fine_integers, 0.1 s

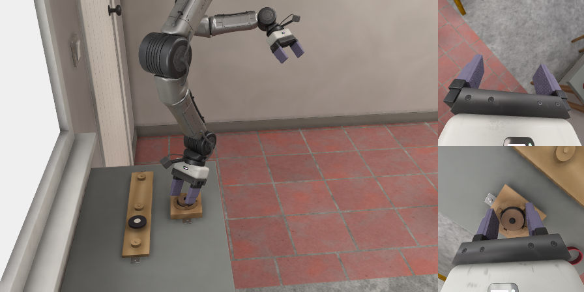R -122 -433 52, -34 -34 -88, -71 71 0, 52. L 314 132 265, 47 -60 -64, -75 -65 6, 94. Base. Camera -108 -1610 911, 7 86 -51, 100 -9 -1
-12201,-43260,5198,10181,-24676,2601,5163,31436,13159,26454,23188,-10172,10425,9400,0,0,0

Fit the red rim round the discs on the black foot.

-12202,-42286,6767,9915,-24812,2548,6663,31428,13151,26453,23189,-10171,10420,9400,1,5,0
